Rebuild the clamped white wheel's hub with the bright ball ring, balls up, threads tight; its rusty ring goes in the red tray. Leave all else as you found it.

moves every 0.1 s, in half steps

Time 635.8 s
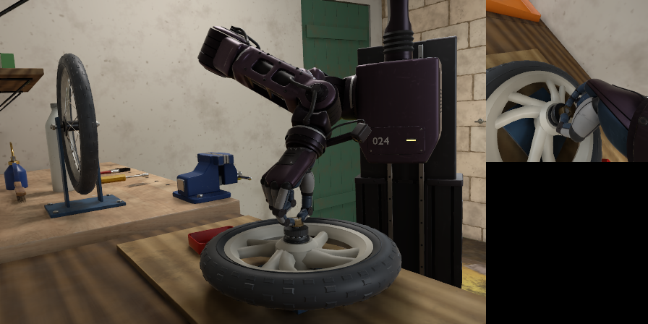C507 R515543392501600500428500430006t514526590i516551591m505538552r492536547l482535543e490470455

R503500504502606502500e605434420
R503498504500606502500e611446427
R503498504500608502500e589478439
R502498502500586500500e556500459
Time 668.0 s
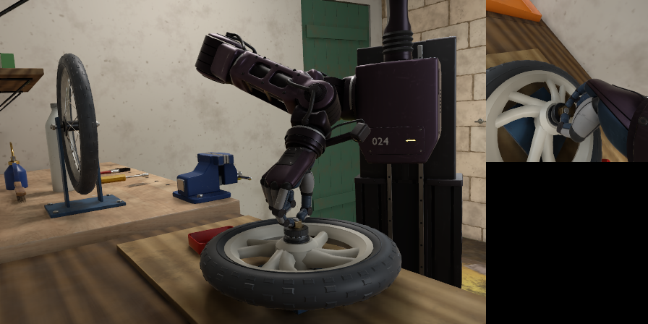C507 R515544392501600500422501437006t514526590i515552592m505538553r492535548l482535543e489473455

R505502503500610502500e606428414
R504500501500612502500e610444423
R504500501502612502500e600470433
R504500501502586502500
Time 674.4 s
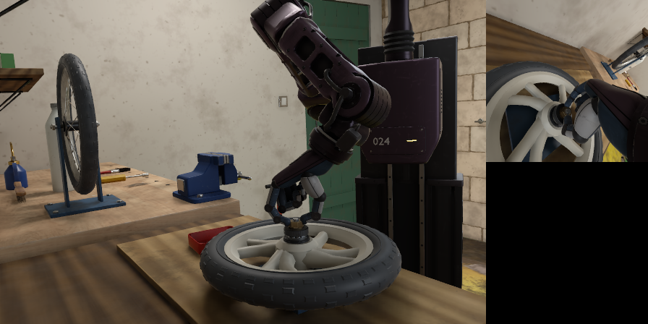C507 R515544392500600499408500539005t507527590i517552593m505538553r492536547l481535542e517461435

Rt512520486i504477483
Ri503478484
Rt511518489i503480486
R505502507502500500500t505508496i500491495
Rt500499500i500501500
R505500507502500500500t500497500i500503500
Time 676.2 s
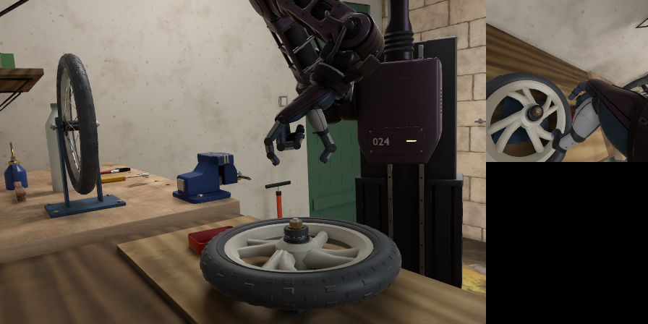C507 R519519400500600499400500497040t513503597i513575598m505536563r492534555l482533550e516443451

R538468566500462500500e515442569
R535480559500464500500e511454561
R529484550502464500500e498472555
R521488537502476500500
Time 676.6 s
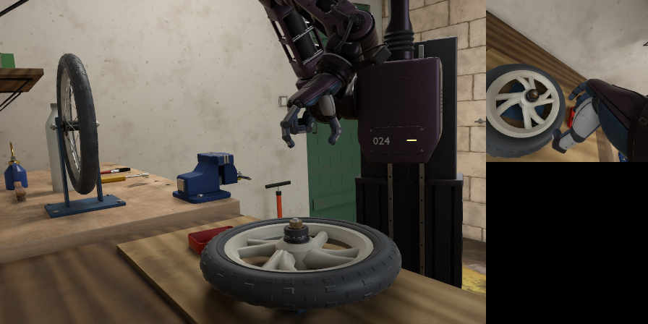C507 R525515411500600499403499474040t513503597i513575598m505536563r492534556l482533550e518433465

R515492526502490500500
R510494510
R507498503
hold
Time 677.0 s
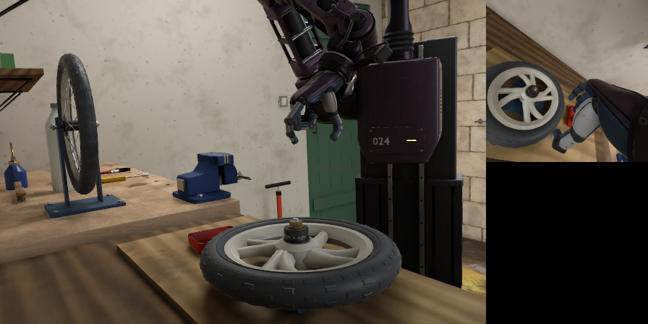C507 R527514415500600500405500469040t513503597i513575598m505536563r492534556l482533550e518432468

hold
hold
hold
hold
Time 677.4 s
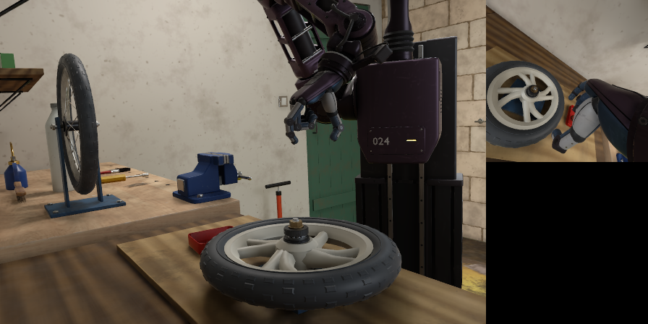C507 R527514415500600500405500470040t513503597i513575598m505536563r492534556l482533550e518432468

hold
hold
hold
hold
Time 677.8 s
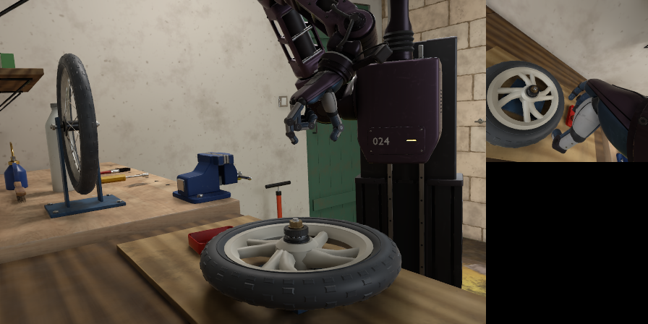C507 R527514415500600500405500470040t513503597i513575598m505536563r492534556l482533550e518432468

done
